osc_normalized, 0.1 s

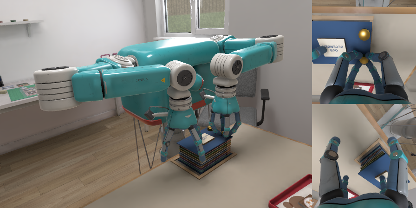R 354 -262 950, 0 1 -100, -2 100 1, 126, tips 0 -73 123, 72 0 123, 0 73 123, -72 0 123. L 379 -103 946, 0 0 -100, -72 70 -1, 15, tips 0 14 121, 14 0 122, 0 -14 122, -15 0 121. Base. Camera 780 -653 1308, -76 55 -36, 61 79 -8

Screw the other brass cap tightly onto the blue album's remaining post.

[0.000, 0.000, 0.000, 0.000, 0.000, 0.000, -0.86, 0.000, 0.000, 0.000, 0.000, 0.000, 0.000, 0.000, 0.000, 0.000, 0.000, 0.000, 0.000, 0.000, 0.001, -0.003, 0.008, 0.000, -0.300, 1.00, 0.000, 0.000, 0.000, 0.000, 0.000, 0.000, 0.000, 0.000, 0.000, 0.000, 0.000, 0.000, 0.000, 0.000, 0.000]
